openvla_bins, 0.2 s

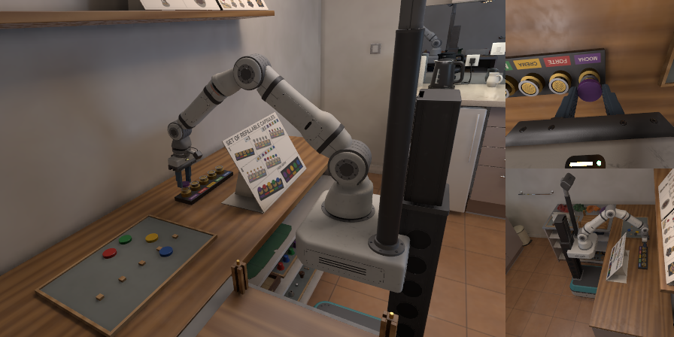R -276 54 1279, -3 89 45, -50 38 -78, 40. Base. Camera 625, -8 -91 -40

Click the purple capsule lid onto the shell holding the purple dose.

129 134 131 128 128 128 70 128 128 128
